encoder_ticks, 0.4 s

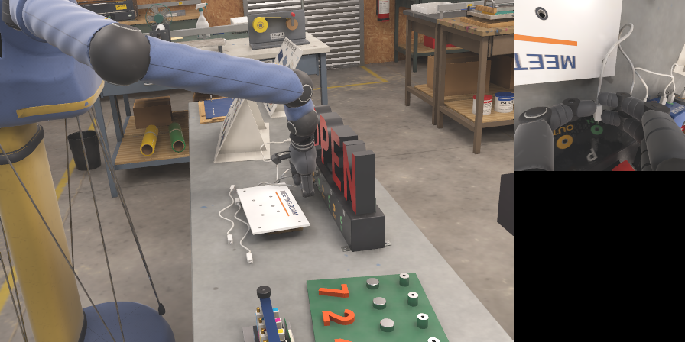R joints 76 63 -97 91 -54 18 27, 753 -411 35, 6 50 -86, -3 87 50, 4, tips 0 -16 158, 15 7 160, -15 13 160. Torso joints 852. Base. Camera 497 -1861 673, 8 93 -37, 99 -12 -8
2909,2769,950,3081,1438,2253,2360,4,0,-16,158,15,7,160,-15,13,160,852,0,0,2048

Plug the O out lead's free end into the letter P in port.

2911,2759,952,3065,1434,2257,2356,0,0,-4,151,15,-5,154,-15,3,155,852,0,0,2048
